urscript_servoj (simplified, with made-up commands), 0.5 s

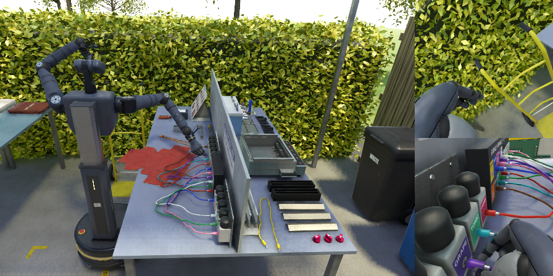R joints 85 37 133 94 -19 5 -4, 53 -750 70, -3 -66 -75, -100 4 0, 0, tips 16 36 124, 16 59 125, 6 45 63, -10 44 56, -22 42 51. L joints 129 33 -82 85 91 -99 52, 530 145 589, 0 0 -100, -100 0 0, 96, tips 15 12 123, 21 -106 124, 4 -106 125, -13 -107 122, -28 -104 102. Torso joints 761. Base. Camera -1681 -631 1081, 89 -7 -45, -6 -100 4
right: servoj([1.4781, 0.6524, 2.3233, 1.6394, -0.3257, 0.0833, -0.0724])
right: rq_move(254)
right: set_thumb([0.016, 0.036, 0.124])
right: set_index([0.016, 0.059, 0.125])
right: set_middle([0.006, 0.045, 0.063])
right: set_ring([-0.010, 0.044, 0.056])
right: set_little([-0.022, 0.042, 0.051])
left: servoj([2.2452, 0.5766, -1.4316, 1.4882, 1.5829, -1.7269, 0.9146])
left: rq_move(0)
left: set_thumb([0.015, 0.012, 0.123])
left: set_index([0.021, -0.106, 0.124])
left: set_middle([0.004, -0.106, 0.125])
left: set_ring([-0.013, -0.107, 0.122])
left: set_little([-0.028, -0.104, 0.102])
set_torso([0.761])
set_base([0.000, 0.000, 0.0000])

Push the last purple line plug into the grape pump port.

right: servoj([1.4933, 0.6628, 2.3269, 1.6385, -0.3333, 0.0912, -0.0826])
right: set_thumb([0.020, 0.056, 0.116])
right: set_index([0.019, 0.039, 0.117])
right: set_middle([0.006, 0.045, 0.062])
right: set_ring([-0.011, 0.044, 0.056])
right: set_little([-0.021, 0.041, 0.051])
left: servoj([2.2454, 0.5732, -1.4321, 1.4864, 1.5825, -1.7271, 0.9156])
